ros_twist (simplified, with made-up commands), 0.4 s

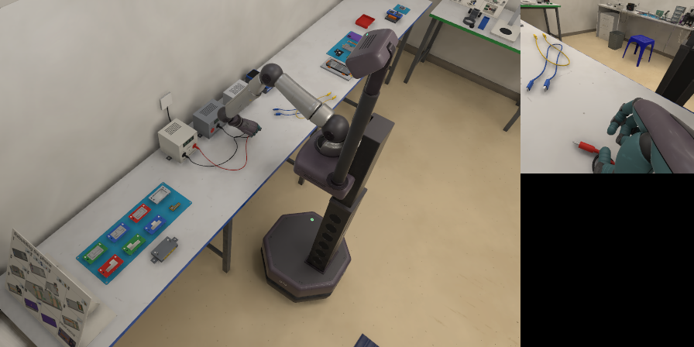R 517 -70 43, 17 -44 -88, -93 -36 0, 9, tips 17 30 107, 18 65 108, 6 43 74, -10 41 66, -21 39 59. Base. Camera -284 1195 1612, 30 -53 -79, -81 -58 8

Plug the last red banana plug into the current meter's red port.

twist: {linear: {x: 0.019, y: -0.048, z: -0.061}, angular: {x: 0.00, y: 0.00, z: 0.00}}
gripper: {position: 0.009}
thumb: {thumb_x: 0.000, thumb_y: 0.000, thumb_z: 0.000}
index: {index_x: 0.000, index_y: 0.000, index_z: 0.000}
middle: {middle_x: 0.000, middle_y: 0.000, middle_z: 0.000}
ring: {ring_x: 0.000, ring_y: 0.000, ring_z: 0.000}
little: {little_x: 0.000, little_y: 0.000, little_z: 0.000}
cmd_vel: {linear: {x: 0.000, y: 0.000}, angular: {z: 0.000}}
